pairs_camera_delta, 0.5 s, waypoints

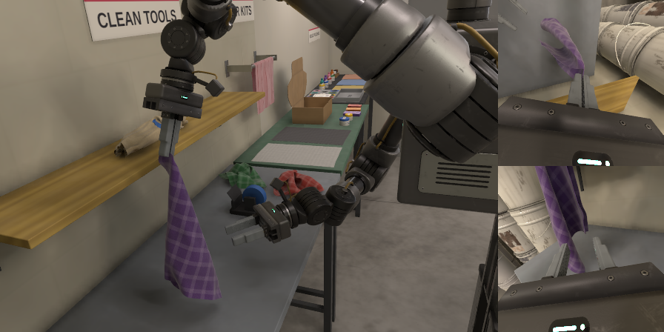R -35 160 860, -92 29 -25, -35 -33 88, 42. L -161 -30 724, -18 98 7, -58 -4 -82, 2. Base. Camera 637, -8 -92 -38

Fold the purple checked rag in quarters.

R: position x=-43 y=+4 z=-2 rotation rx=+0.1 ry=-0.1 rz=+0.1 grip=-4 | L: position x=+0 y=+0 z=+0 rotation rx=+0.0 ry=-0.1 rz=+0.0 grip=-2 | base forward=+0 left=+0 turn_left=+0.1
